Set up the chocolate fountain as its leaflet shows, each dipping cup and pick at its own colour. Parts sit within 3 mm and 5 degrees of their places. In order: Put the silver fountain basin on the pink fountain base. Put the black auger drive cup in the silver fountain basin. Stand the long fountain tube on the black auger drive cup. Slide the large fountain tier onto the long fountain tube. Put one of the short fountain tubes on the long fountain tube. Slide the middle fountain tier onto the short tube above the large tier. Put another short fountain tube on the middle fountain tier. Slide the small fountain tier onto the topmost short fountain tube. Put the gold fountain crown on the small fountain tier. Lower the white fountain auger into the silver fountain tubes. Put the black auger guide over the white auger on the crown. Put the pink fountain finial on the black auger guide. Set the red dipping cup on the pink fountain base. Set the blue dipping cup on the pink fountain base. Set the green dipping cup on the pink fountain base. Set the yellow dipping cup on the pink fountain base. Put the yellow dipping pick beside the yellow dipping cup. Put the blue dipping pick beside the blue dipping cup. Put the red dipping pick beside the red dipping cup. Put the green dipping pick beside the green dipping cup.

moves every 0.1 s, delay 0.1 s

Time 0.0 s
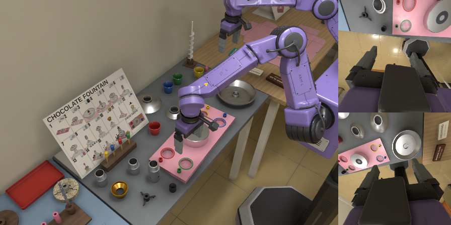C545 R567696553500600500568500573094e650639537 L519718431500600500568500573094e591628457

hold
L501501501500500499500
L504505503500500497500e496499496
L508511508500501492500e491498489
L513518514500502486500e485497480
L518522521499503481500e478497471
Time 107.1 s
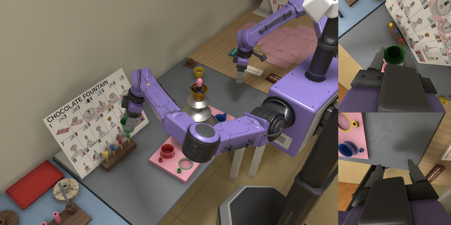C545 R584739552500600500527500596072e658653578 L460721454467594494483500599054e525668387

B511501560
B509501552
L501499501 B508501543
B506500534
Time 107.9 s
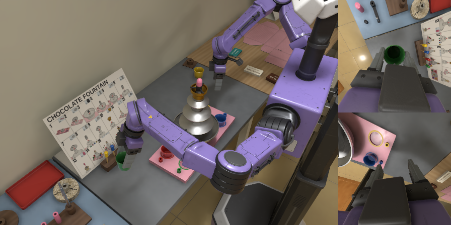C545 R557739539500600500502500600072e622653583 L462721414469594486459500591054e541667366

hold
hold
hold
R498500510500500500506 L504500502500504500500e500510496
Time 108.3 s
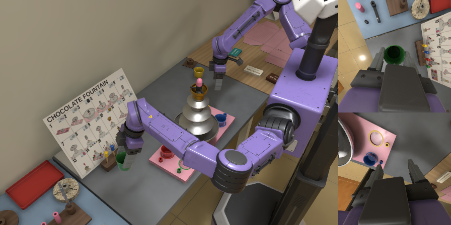C545 R558739540500600500501500600072e622653583 L461721414469594486459500591054e541667366

R495500522500501500500 L508500506500509500500e501519492
R492505539 L514504510500515500500e503532487
R489510551500502500500 L519508513500520500500e505540485
R487515558 L522512515500522500500e506544486
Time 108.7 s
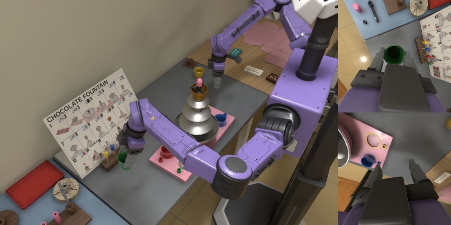C545 R556739545500600500502500600078e624654585 L463721415468594489467500594054e542672364

R486518561500502500500 L524513516500524500500
R486520562 L524515516500524500500
R486520563501502500500 L524515515500524500500e509533491
R487521563501502500500e498521508 L524516516500524500500e511525493
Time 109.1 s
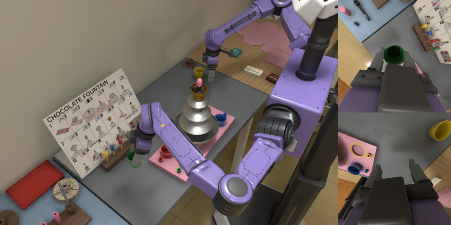C545 R551745565500600499504501600078e627661589 L471726420466594498493500600054e544687359

R487521562e495522507 L524517515499524500500
R487523561501502500500 L525517515500524500500
R486524560501502501500 L525516515500524500500
R487526557501502501500 L525517515500524499500
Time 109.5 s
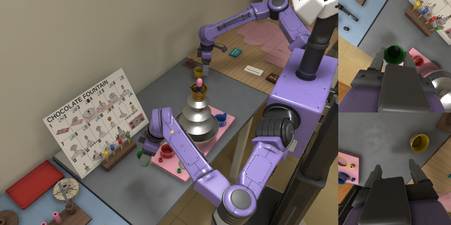C545 R547752586501600500506500600078e625668591 L479731426466594507521500598054e548695357

R488527552 L525517516500524499500
R491525540500501501500 L524517516500524499500
R493522527 L524517515500524500500
R496514513501501501500 L525517515500524500500
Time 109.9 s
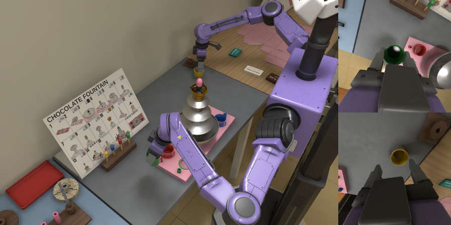C545 R543761603500600499508500600078e620675591 L487737431470594516547500588054e552702356

L526517514500524500500
L526517515500524500500
R500500500500500500500 L525517514500524500500
L525517515500524500500e508514500
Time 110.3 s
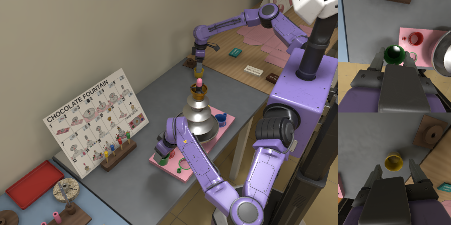C545 R542764606500600500509500600078e618677591 L495743436475594523569501572054e555707355

L524517515500524499500
L525518514500524499500
L525518514500524499500
L525518513501524500500
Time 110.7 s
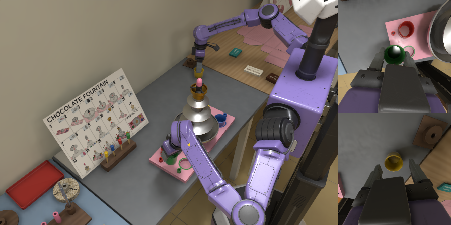C545 R542764607500600500508500600078e618678591 L503749441483594529587500550054e557710355

L524518513501524500500e503508502
L524519513501524500500e502507502
L523520512500524500500e499504502
L521521511500524500500e497501502
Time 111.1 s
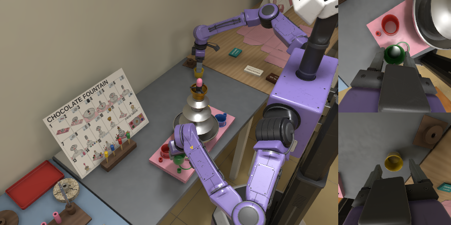C545 R542764607500600500508500600078e618678591 L512755445492594533597500524054e558712355

L519520509500522500500e496500502
L513517507500518500500e495500502
L508513504500513500500
L504508502500508500500
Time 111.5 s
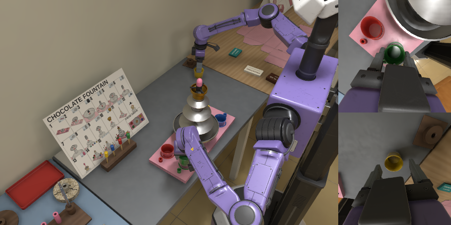C545 R542764607500600500508500600078e618678591 L518762449500594534600500499054e557713356

hold
hold
hold
R500508499 L500504499
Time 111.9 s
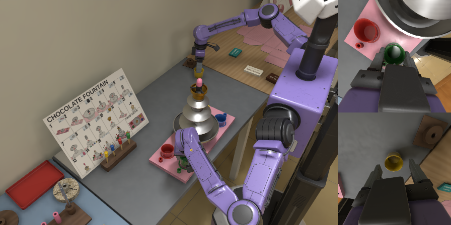C545 R542764607500600500508500600078e618678591 L519764449503594534600500491054e556713356

R500517497 L500508499
R500522497e498511500 L500513500
R500521498e498511500 L500515500
R500514499e499508500 L500511500
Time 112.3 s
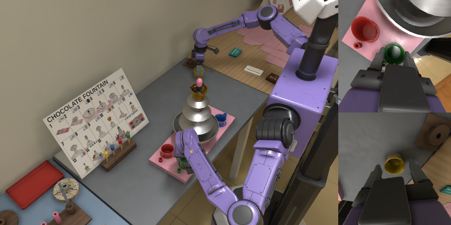C545 R542769606500600500508500600078e617679591 L519767449503594534600500491054e557713356

Re499504500 L501506500
R501502500
hold
hold
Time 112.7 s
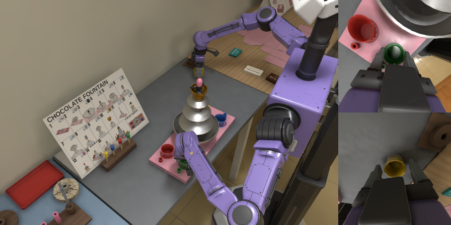C545 R542772606500600500508500600078e617682591 L519769449503594534600500492053e557714356

R500500500500500500460
R500500500500500500460
R500500500500500500460
R500500500500500500490
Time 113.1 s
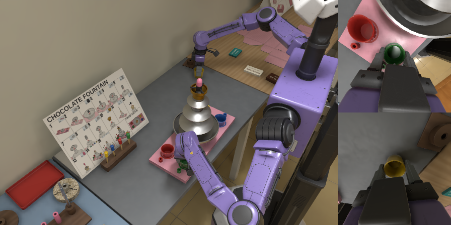C545 R542772606500600500508500600056e617682591 L519769449503594534600500492053e557714356

R500500500500500500490
R500500500500500500490
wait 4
R500490495500498500500 L500501500500500500518
R500481487500495500500
R499475469500489500500 L500500500
R500476452500483500500 L500498499
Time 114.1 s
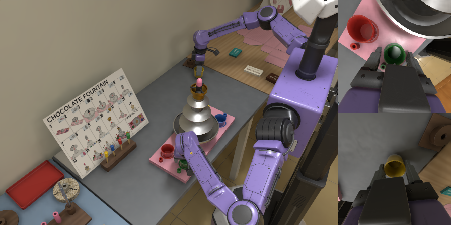C545 R542768604500600500505500600056e618680591 L519769449503594534600500492071e557714356

R500480438500478500500e503484498 L500489499
R500482432500477500500e500486497 L498478499
R500484429500476499500e496488495 L487468497500495500500
R499485429499477499500 L474463493500490500500
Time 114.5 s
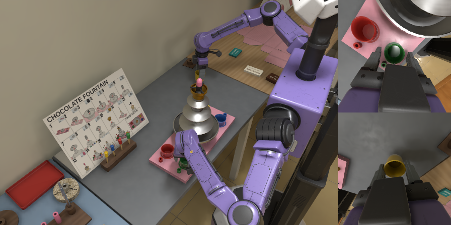C545 R542762584499600501482499598056e619674591 L519765449503594534600500492071e557713356

R499486429499476499500 L460463488500485500500
R499486429499476500500 L452464485500483500500e486474500
R500488428500476500500 L447465483500482500500e484470501
R500489428500477500500 L445466483500482500500e482465503
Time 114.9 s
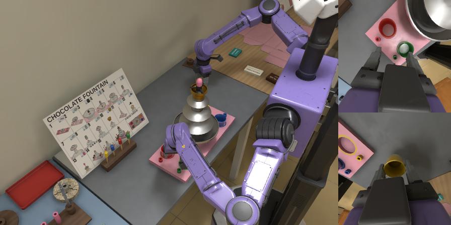C545 R542757560500600500455500590056e615670587 L506753445497594534600500508071e554708356

R500493429500477500500e473495481 L444467483500482500500e482465504
R499498429499477500500e471499479 L443469483500482500500
R499510434499477500500e468507478 L444473483500483500500
R500521441499478500500e468512478 L447477484500484501500
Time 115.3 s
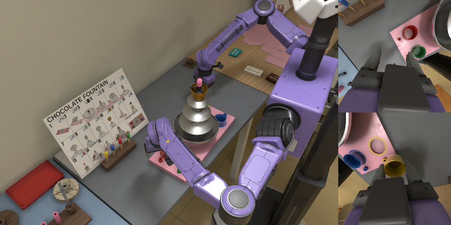C545 R542755537500600501433500575056e606667581 L487742439491594532596499529071e548696357

R500527459499481500500e475516484 L458487487500486501500
R501527476499486500500e483517490 L470497491500489501500
R500519490499492501500e492514497 L484503495
Re497506499
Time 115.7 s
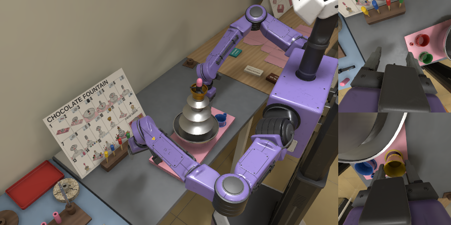C545 R542763523500600500419500559056e597671575 L474738435486594531590500543071e543686360

hold
hold
hold
hold
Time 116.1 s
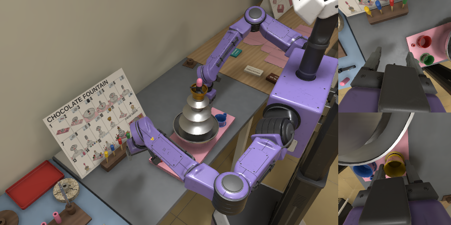C545 R542765523499600500418500558056e596673575 L473738434485594530590500544071e542685361

R501504501
R501508501
R501513501
R501514500 L500500500
R501511500
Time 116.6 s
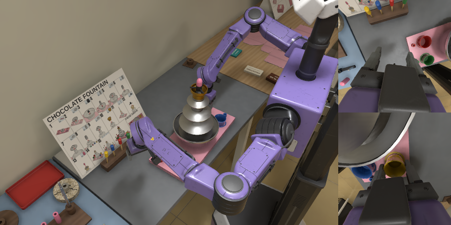C545 R542767523500600500418500558056e596674575 L473738435485594530590500544071e542685361

R500506500
hold
hold
hold
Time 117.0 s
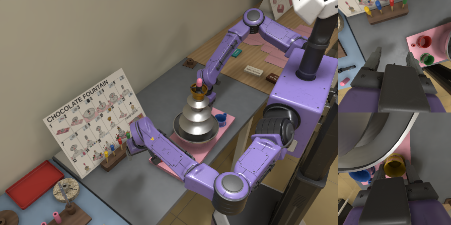C545 R542770523500600500418500558056e595675574 L473738435485594530590500544071e542685361

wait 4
R500501500500500500516 L493498503498503500461
L485496506495507500500
L472498511492512499500
R500499501 L462502515489515499500
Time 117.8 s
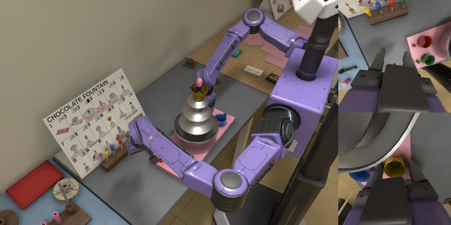C545 R542770523500600500418500558072e595675574 L471738435486595529591501541036e540681363

R500489501e503497502 L454507519488517500500
R501478503e507490504 L451510521487519500500
R508469513500505500500e518483512 L450513521487519500500
R517467525500510500500e529478519 L451515520487519500500
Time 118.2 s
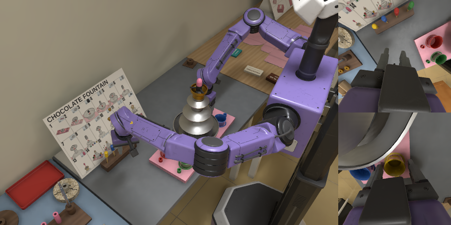C545 R542767523500600500418500558072e596674575 L457740440492598518597504524032e528668381

R526469538500515500500e540478525 L454518519488519500500
R531471546500517499500e549480528 L459520518489518501500
R534474550500518499500e555484528 L470521513491515501500
R536475551500518499500e558488526 L481519508493511501500
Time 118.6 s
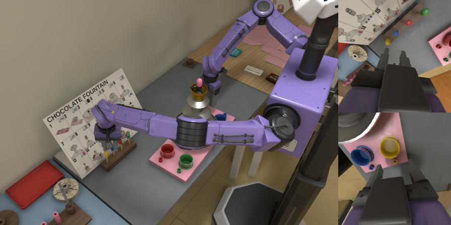C545 R549757533499600500427499568072e608667582 L441745446496600505600504501032e517672406

R536476551500518499500e561492523 L491513502
R537476551500518499500e563496520
R537476551500518499500e563501516 L499501499
R536477552500518499522e564506513
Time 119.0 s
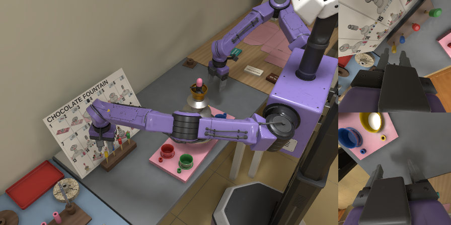C545 R560748551499600500443500582072e628664591 L437751449496600500600504491032e515679416

R536479553500518499500e562511509
R536480553500518499500e560516505
R536483551501518499500e556520502
R534487548501517499500e550525500
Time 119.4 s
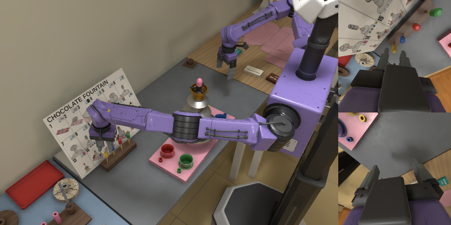C545 R572741568499600499460500592094e650667595 L437750449496600500600504491032e515679416

R527496538501514499500
R519503528500511499500
R511505516
hold
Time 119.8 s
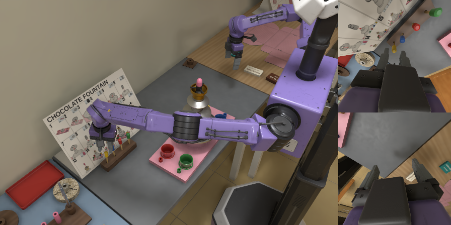C545 R581738581499600500477500597094e664675595 L437750449495600500600505491032e515679416

R502501502501501499500
hold
R500500500
hold
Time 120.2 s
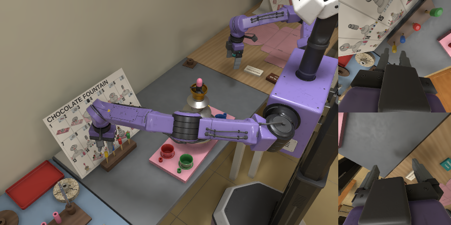C545 R582739583500600500479500598094e665676595 L437750448495600500600505491032e515679416

L499505500
L499515499501500500500
L499523499
L499527499
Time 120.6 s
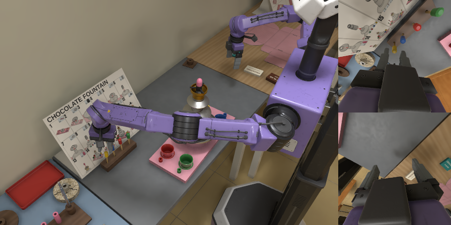C545 R582739583500600500479500598094e665676595 L436752448495600500600505491032e515680416

L499522500
L499513500
hold
hold
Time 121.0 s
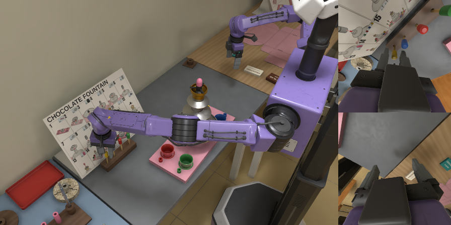C545 R582739583500600500479500598094e665676595 L436760448496600501600504492032e514684418

hold
L500500500501500501467
hold
hold
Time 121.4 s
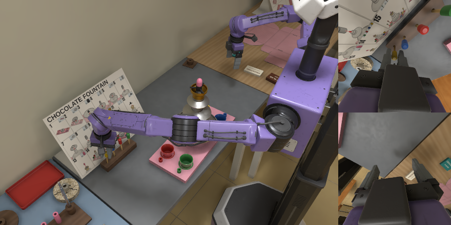C545 R582739583500600500479500598094e665676595 L436760448495600501600505492014e514684417

hold
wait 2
L501489500
L501478500
L502466500
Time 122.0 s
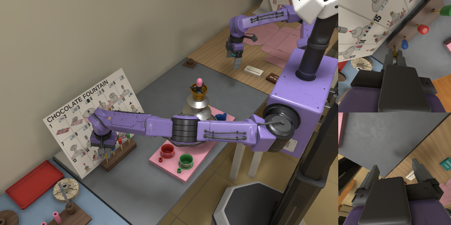C545 R582739583500600500479500598094e665676595 L436759448495600501599506492013e514683416

L502459500500499499500
L502449502500497499500
L503441505500496499500e503478500
L505436511500495499500
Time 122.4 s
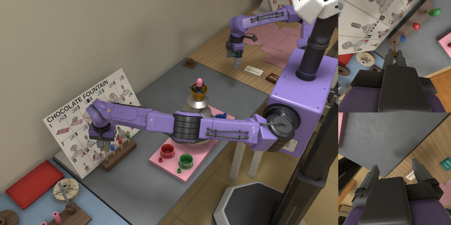C545 R582739583500600500479500598094e665676595 L436747448495600502600505493013e515676415

L510436519500494499500
L515443531500494499500
L520453542499494499500
L525468552499494499500
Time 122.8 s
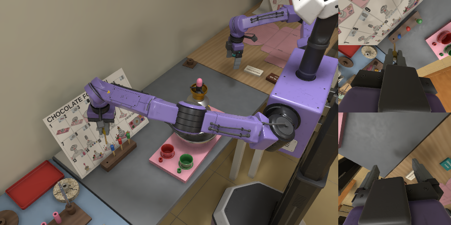C545 R582739583500600500479500598094e665676595 L439726454495600502600505499013e517668416

L528481558500494499500
L530493561500494499500
L530502562501495499500e505497528
L530508562500495499500e505501531
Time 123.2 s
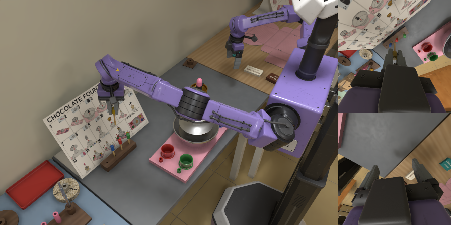C545 R582739583500600500479500598094e665676595 L447717472496600500600504506013e519662425

L530512562501495499500e505504533
L532513561501494499500e507503533
L535514559501494500500e508502531
L540513556500494500500
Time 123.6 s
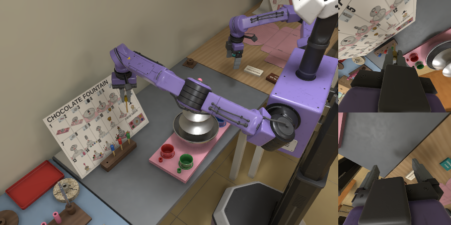C545 R582739583500600500479500598094e665676595 L457720493497600500599503512013e521663436

L545513552500494500500
L550513548500495499500
L553513543501495499500
L557513537501495499500
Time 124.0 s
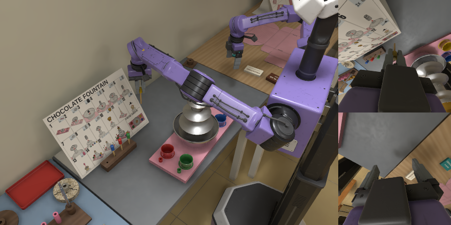C545 R582739583500600500479500598094e665676595 L472725511497600500598503519013e525662445

L560514531501494499500e512485508
L564513525501494499500e512483506
L566513520500494499500e513483505
L567512516500495499500
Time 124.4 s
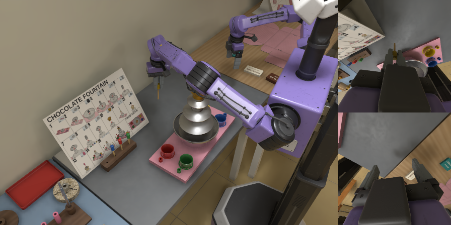C545 R582739583500600500479500598094e665676595 L491730522498600501597502526013e529657449

L568512513500494499500
L568512511500494499500
L568513510500494499500
L568514510500495499500
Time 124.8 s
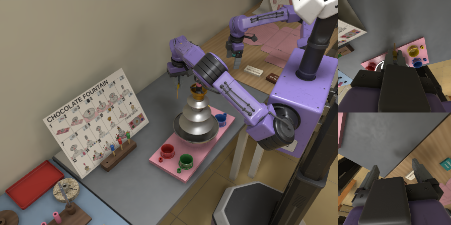C545 R582739583500600500479500598094e665676595 L513734528498600501595502532013e535650451

L567516510500495499500e520490515
L565518509500495499500
L560520508500495499500
L547520506501496499500
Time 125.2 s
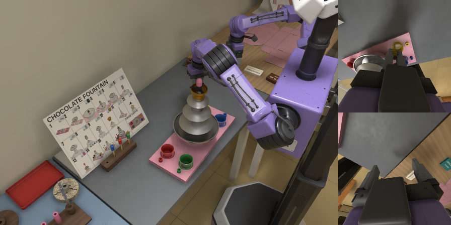C545 R582739583500600500479500598094e665676595 L536739531498600500593501538013e542646456

L532519504501497499500
L516513502501498499500
hold
L501502500
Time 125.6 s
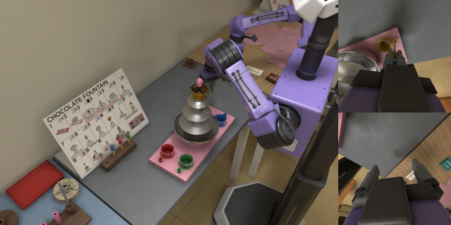C545 R582739583500600500479500598094e665676595 L549745533499600501591501542013e547646461

hold
hold
L500508500
L500515500
